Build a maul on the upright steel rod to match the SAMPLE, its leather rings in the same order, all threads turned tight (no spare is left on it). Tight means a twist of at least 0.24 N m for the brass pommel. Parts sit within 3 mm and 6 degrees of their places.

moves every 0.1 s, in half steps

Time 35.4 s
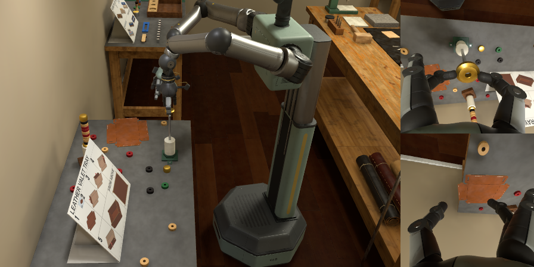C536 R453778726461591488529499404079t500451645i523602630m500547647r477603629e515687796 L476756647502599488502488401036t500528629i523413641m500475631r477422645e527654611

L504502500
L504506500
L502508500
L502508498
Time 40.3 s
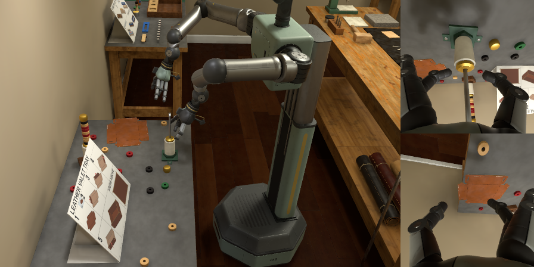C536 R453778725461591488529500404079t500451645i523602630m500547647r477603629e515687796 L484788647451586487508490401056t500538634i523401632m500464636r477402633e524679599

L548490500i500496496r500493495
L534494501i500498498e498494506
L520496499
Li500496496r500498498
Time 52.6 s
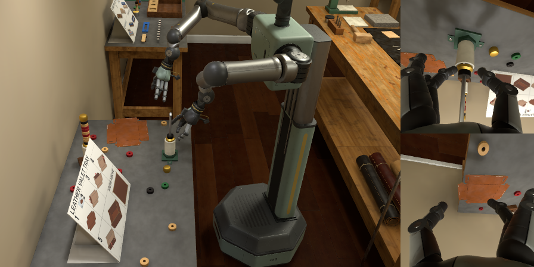C536 R453777726461591488529499404079t500451645i523602630m500547647r477603629e515686796 L489788647448585490520500402042t500531645i523416642m500472646r477416642e524680596

L559516424500498500500i500487491r500487492e527506433
L548522406500496500500t500503500i500488491r500490494e550536396
L538524398500496500500r500492494e573552373
L526522397500496500500i500494496r500494495e593548374
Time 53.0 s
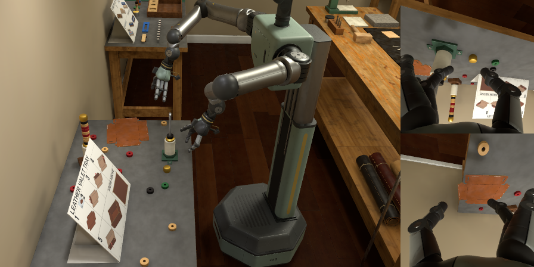C536 R453778725461591488529500404079t500451645i523602630m500547647r477603629e515687796 L500792629448585489522500402053t500536645i523402632m500465646r477402633e535686575

L514518393500496500500i500496497e608534382
L504516392500496500500e614524398
L496512394500496500500e609516420
L488512394500496500500i500498498e596508438
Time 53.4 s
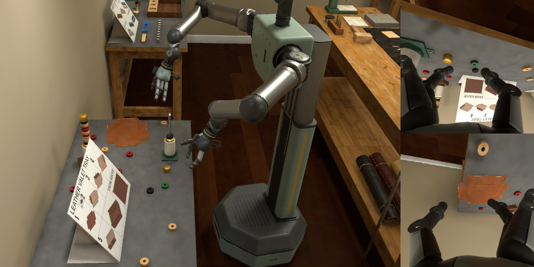C536 R454777725461591488529500404079t500451645i523602630m500547647r477603629e515687796 L500796605449585486526500403053t500536645i523399631m500465646r477398630e558692553

L484512395500496500500e590514450
L484510395500496500500e577510465
L484510395500496500500e561502474
L482508395500496502500e545496484
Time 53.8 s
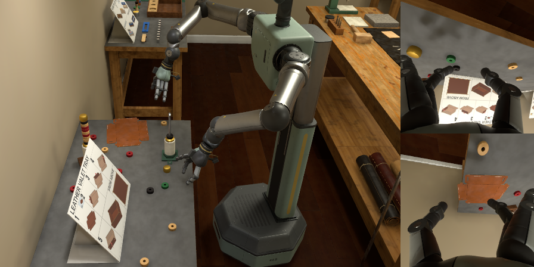C536 R453777725461591488529500404079t500451645i523602630m500547647r477603629e515687796 L496798581450585484529500404053t500536645i523399631m500465646r477398630e575693544

L484510397500496502500e534494489
L482510399500496500500
L482510397500494500500
L482508397
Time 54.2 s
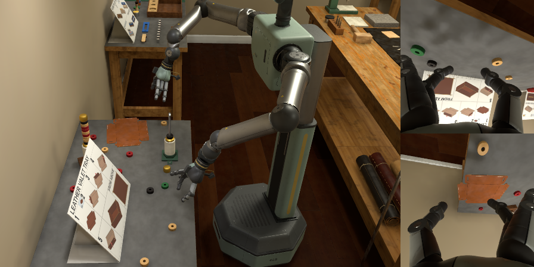C536 R453777725461591488529500404079t500451645i523602630m500547647r477603629e515687796 L491801558450585483532500405053t500536645i523399631m500465646r477398630e582693542

L484510395500496502500
L484514397500494500500
L484520407e480510507
L488530440500498502500e476518509
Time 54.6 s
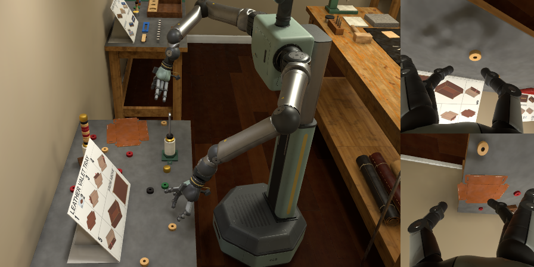C536 R454777725461591488529500404079t500451645i523602630m500547647r477603629e515687796 L487805536450585482535500406053t500536645i523399631m500465646r477398630e581694542

L497536474e480526509
L504524496e488522506
Le496510502
hold
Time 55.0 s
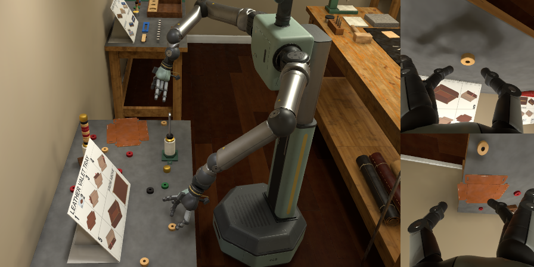C536 R453777725461591488529500404079t500451645i523602630m500547647r477603629e515686796 L486810532450584481535500406053t500536645i523399631m500465646r477398630e580698543

L502498502
hold
hold
hold
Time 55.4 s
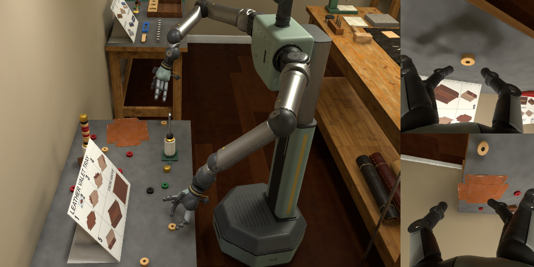C536 R453777725461591488529500404079t500451645i523602630m500547647r477603629e515687796 L486810532450584481535500406053t500536645i523399631m500465646r477398630e580698543

L500498504
hold
L502498502
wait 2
L498506500t500497500i500498498m500503500
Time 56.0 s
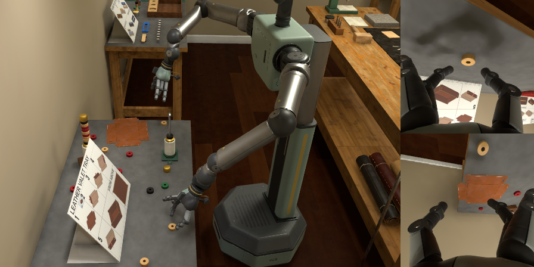C536 R453777725461591488529500404079t500451645i523602630m500547647r477603629e515687796 L486810533450584481535500406053t500536645i523399631m500465646r477398630e580698543

L494516498t500495500m500504500
L490526498500500498500m500504500
L490530498t500495500i500498498m500504500
L494524500t500495500m500504500
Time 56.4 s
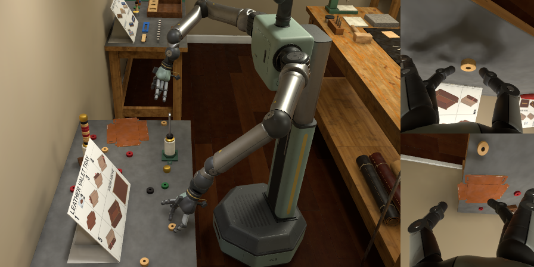C536 R453778725461591488529500404079t500451645i523602630m500547647r477603629e515687796 L484816532451585481535500406045t500532645i523399631m500469646r477398630e575701545

L498514500t500495500m500504500
L500504500500498502500t500495500m500504500
L502502502500498500500t500495500m500504500
L502502504500498500500t500495500m500504500
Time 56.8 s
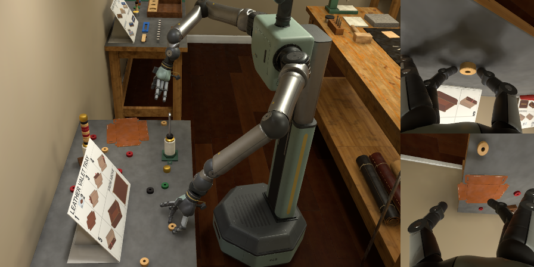C536 R454777725461591488529500404079t500451645i523602630m500547647r477603629e515687796 L484817531451585480537500407037t500528645i523400631m500474646r477398630e574703546

L502502504500498500500t500495500m500504501
L502502504500496500500t500494500m500504501
L502498504m500504500
L502476502502502500500t500499500m500501500
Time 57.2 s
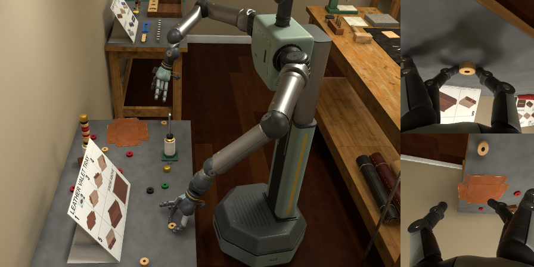C536 R454778725461591488529500404079t500451645i523602630m500547647r477603629e515687796 L484817532451584479539499408030t500524645i523400631m500477647r477398630e574703546

L500450508502504500500t500494498i500499499m500510497r500501501
L493430532500504500500t500489496i500502502m500517494r500506505
L490424562t500493497i500506505m500512496
L487426583500502500500t500491497i500507505m500513496r500506505e494468498
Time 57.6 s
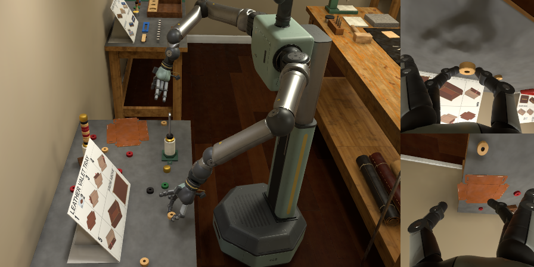C536 R454777725461591488529500404079t500451645i523602630m500547647r477603629e515687796 L483804539450585481536500407027t500523645i523402634m500478646r477402633e579697543

L486436593t500490497i500507505m500516495r500506505e484474503
L482440597t500488496i500505504m500518493r500507505e474480507
L484442593t500487495i500507504m500520492r500507505e466482511
L484440595t500485495m500522491e459480516
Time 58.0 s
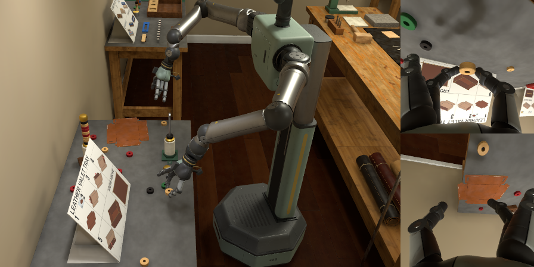C536 R453778725461591488529500404079t500451645i523602630m500547647r477603629e515687796 L479791559450585481535500407027t500523645i523410639m500479646r477409639e575691544

L486440595t500487496m500519493r500505503e453480522
L486440593t500485495i500505503m500522492e447478524
L484440595t500487496i500506503m500519493
L484440595t500489496m500517494r500503502
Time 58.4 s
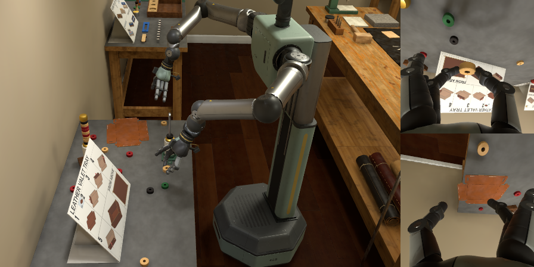C536 R454778725461591488529500404079t500451645i523602630m500547647r477603629e515687796 L476778580450585482535500406026t500523645i523417643m500479646r477414642e565687549

L484438595t500487496m500519493r500503502
L486442593t500489496i500503501m500517494
L486440595498498500500t500494498i500503501m500510497r500501500e428466557
L488440595r500499499e426460565
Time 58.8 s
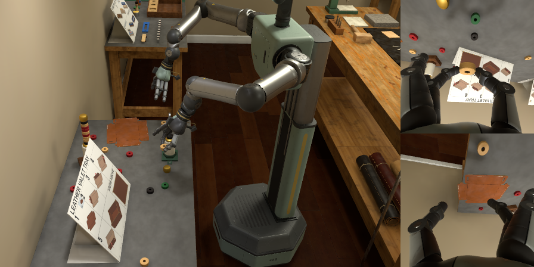C536 R453777725461591488529500404079t500451645i523602630m500547647r477603629e515687796 L472765600450585481536500407027t500524645i523422645m500479646r477417643e551680558

L490442598t500493498r500499499e431438575
L496446598r500502501e439420582
L500444598e449408590
L508448596e460410598
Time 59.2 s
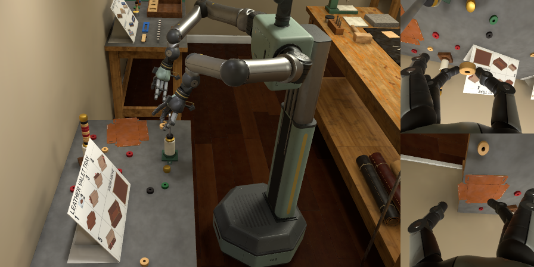C536 R453778725461591488529500404079t500451645i523602630m500547647r477603629e515687796 L471753622450585481536500407027t500524645i523423645m500479646r477418644e538664576

L516452595e470418599
L520460591e477436591
L521472579e485452581
L518490561e491466568
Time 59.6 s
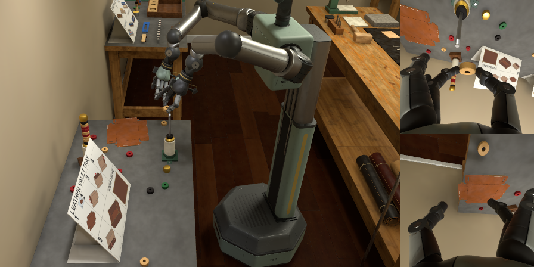C536 R453778726461591488529499404079t500451645i523602630m500547647r477603629e515686796 L475745642451585480536500407027t500524645i523423645m500479646r477419644e533649596

L516504543e490486548
L509512520e491504524
L504514504
L504512498
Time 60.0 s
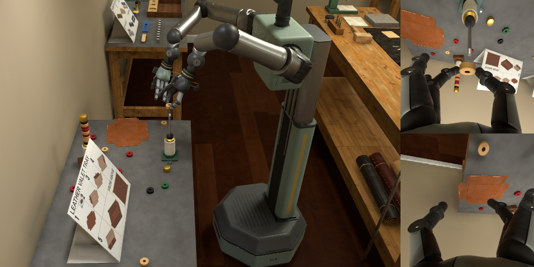C536 R453778726461591488529500404079t500451645i523602630m500547647r477603629e515687796 L476747648451585480536499407027t500524645i523423645m500479646r477419644e531647603

L504508498
L504504500
L502500500
hold
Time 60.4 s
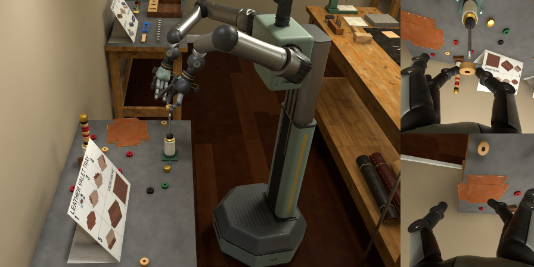C536 R453778726461591488529500404079t500451645i523602630m500547647r477603629e515687796 L476749648451585481536500407027t500524645i523423645m500479646r477419644e531648604

L502500498
hold
hold
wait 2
L504496498
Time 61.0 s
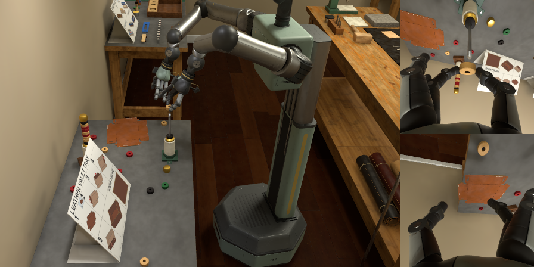C536 R453778726461591488529500404079t500451645i523602630m500547647r477603629e515687796 L476749648451585481536500407027t500524645i523423645m500479646r477419644e531648603

L506496496
hold
hold
hold
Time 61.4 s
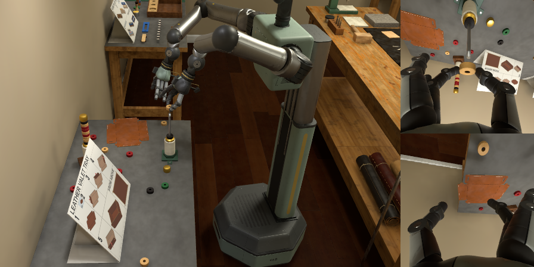C536 R453778725461591488529500404079t500451645i523602630m500547647r477603629e515687796 L477749648451585481536500407027t500524645i523423645m500479646r477419644e531648603

L502510496
L504522494
L504522494
L504514496
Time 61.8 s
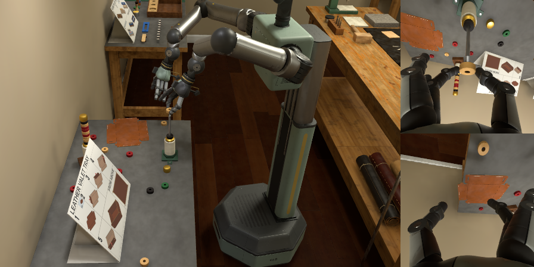C536 R453778726461591488529500404079t500451645i523602630m500547647r477603629e515687796 L477753647451585481536500407027t500524645i523423645m500479646r477419644e530650603

L504510498
L504508498
L504506498
L502506498
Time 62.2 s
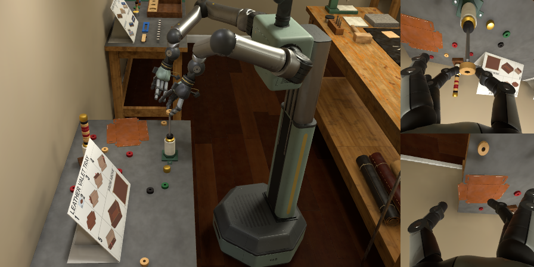C536 R453778726461591488529500404079t500451645i523602630m500547647r477603629e515687796 L477755647451585481536500407027t500524645i523423645m500479646r477419644e529652603

hold
hold
hold
L504514498
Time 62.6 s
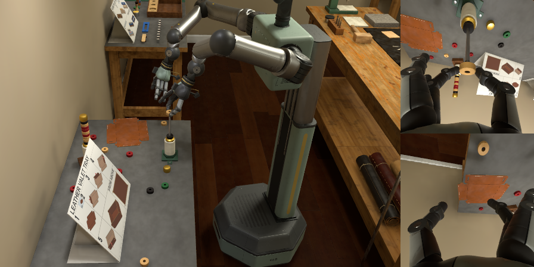C536 R453778726461591488529500404079t500451645i523602630m500547647r477603629e515687796 L477755647451585481536500407027t500524645i523423645m500479646r477419644e529652603

L504534498
L504554500e482534511
L504568500t500492498i500499500m500511497r500501500e481542515
L502572498t500493498m500510497e480550513
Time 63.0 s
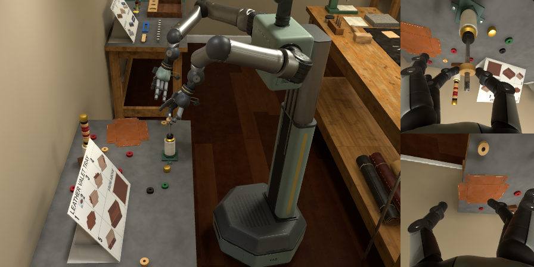C536 R453778726461591488529500404079t500451645i523602630m500547647r477603629e515687796 L477768647451585481536500407027t500524645i523422645m500479646r477420644e526659605

L504570498t500491498m500513496r500501500e482552511
L504570498t500490497m500515495r500502501e484552511
L504566500t500492498i500501500m500513496r500503501
L504546498t500490497m500515495r500502501
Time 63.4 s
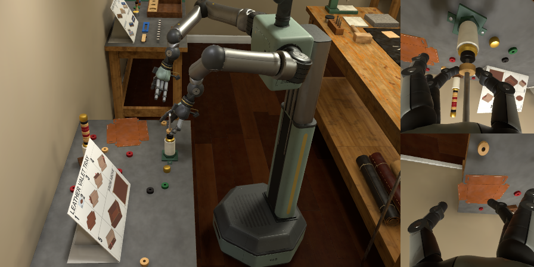C536 R453778726461591488529500404079t500451645i523602630m500547647r477603629e515687796 L477783647451585481536500407027t500523645i523423645m500479646r477422645e522670608

L504526498t500489497m500518494e496532494
L504510498t500490497m500515495e498520494
Lt500494498m500510497r500501500e500510494
hold
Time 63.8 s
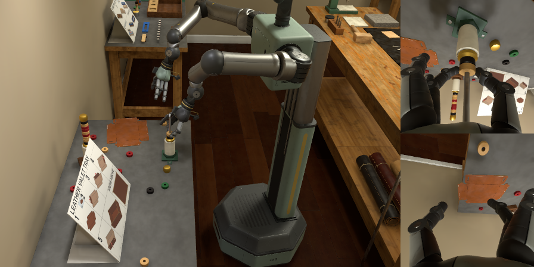C536 R453778725461591488529500404079t500451645i523602630m500547647r477603629e515686796 L477786647451585481536500407027t500523645i523423645m500478646r477423645e522674607

hold
R512514494500498502500t500501500m500498500 Lt500495499m500508498
R524534487498496504500t500505500m500495500 L502498500500498502500t500498499m500503499
R533552481498496506500t500508500m500491500 L502498500500496502500t500501500m500499500
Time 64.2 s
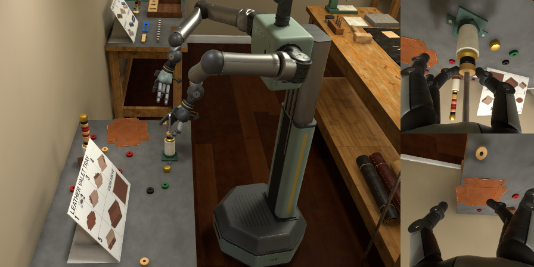C536 R456783724459590486530499405074t500453645i523602630m500545647r477603629e516689796 L477786647450585480537500407029t500524645i523423645m500478646r477423645e522675607

R539562478498494508500t500511500m500489500 L506498500
R545568474496494510500t500509500m500495500 L522494505t500501500
R543568474496494510500t500504500m500495500 L540488510t500501500m500499500
R541570478498494508500t500501500m500498500e500540490 L560482510500502500500t500503500m500497500
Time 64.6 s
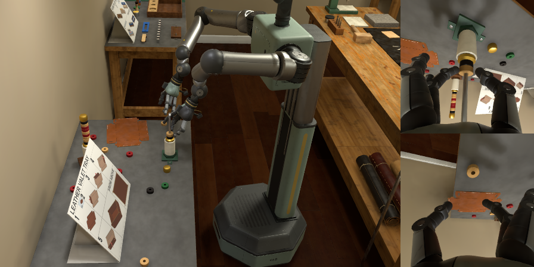C536 R465798718454587483534500406058t500461645i523602630m500537647r477603629e517697796 L483784648451585480538500407031t500525645i523423645m500476646r477423645e522674608

R533570481498496506500t500505500i500499501m500490499r500498502e495536486 L572482499500504498500t500507500i500489495m500493500r500490495
R522556487498498504500t500501500i500500499m500499500r500500501 L562484460t500510500i500486493m500491500r500486493
R510542494t500504500m500496500 L547488420502500496500t500509500i500486492m500491500r500482490e527474421
R502520498t500501500m500503500 L536490399502500494500i500487491r500484489e540478396
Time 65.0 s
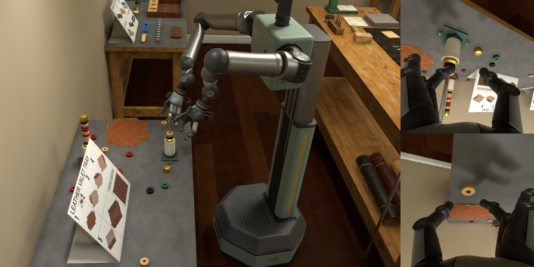C536 R468810717452586482535500406051t500464645i523599632m500532646r477602630e516704794 L495781638452586482536500407049t500534645i523409638m500467647r477407637e525670599

Rt500501500 L536490399502500494500i500489491r500489491e553504376
Rt500499500i500502498r500501499 L538488398502500494500t500502500i500491493r500493494e567516369
L536490401502500496500i500494495e583522371
R502498500i500502498 L534490401502500496500e601532372
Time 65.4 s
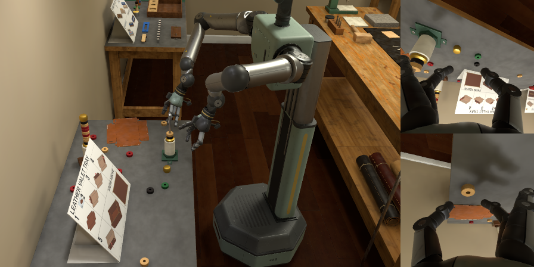C536 R468810717452586482535500406054t500463645i523597634m500535646r477601631e516704794 L502779615455588483536500407053t500536645i523398630m500465647r477398630e539671571

Rr500502498 L534490399502498494500r500499499e614532384
Ri500502498 L532490399502498494500e620524401
L530490399502500496500e631530413
L528492397502500496500
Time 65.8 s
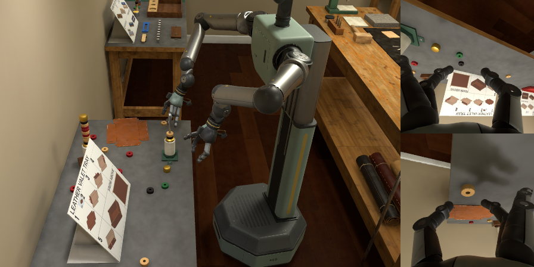C536 R468810716452586482536500407054t500463645i523595635m500535646r477601631e516704794 L508777593459590484536500407053t500536645i523398629m500465647r477398629e566678548

L522494397502500496500
Ri500505496 L514496397502500496500
L506498398502500496500
L503498420500500496500
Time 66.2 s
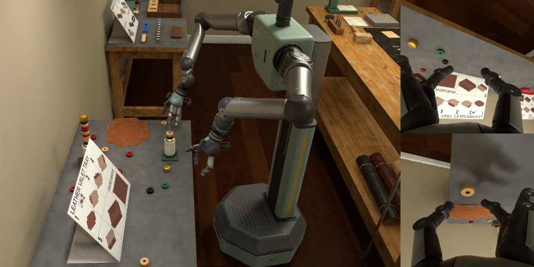C536 R468810716452586482536500407054t500463645i523599633m500535646r477601631e516704794 L510776571462591485536500407053t500536645i523398629m500465647r477398629e591682539

Ri500504496 L500498446500500498500
Ri500503497 L499496474
Ri500503497
hold
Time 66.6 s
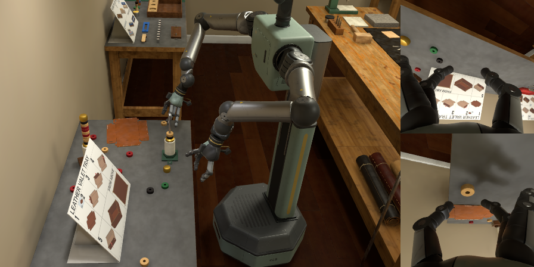C536 R468810716452586482536500407054t500463645i523599632m500535646r477601631e516704794 L510776566462591486536500407053t500536645i523398629m500465647r477398629e596683539

hold
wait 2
L502500504
L500500504
hold
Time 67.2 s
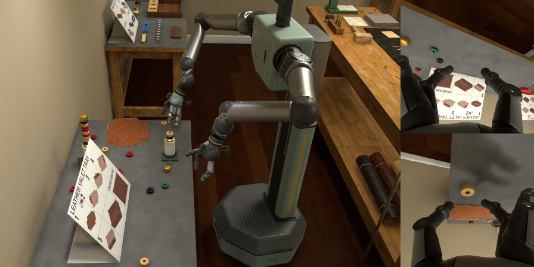C536 R468810716452586482536500407054t500463645i523599632m500535646r477601631e516704794 L510776566462591485536500407053t500536645i523398629m500465647r477398629e595683539

hold
hold
R500508498t500503500m500497500r500502498
R496520494t500505500m500495500
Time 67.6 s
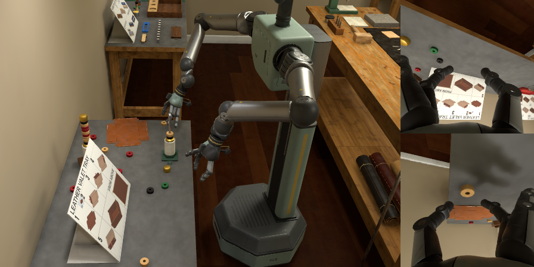C536 R468811716452586482535500406052t500464645i523599632m500534646r477601631e516705793 L510776566462591485536500407053t500536645i523398629m500465647r477398629e595683539

R496532494
R496538494t500505500m500495500r500502498
R498530496t500505500m500495500
R500518500t500505500m500495500
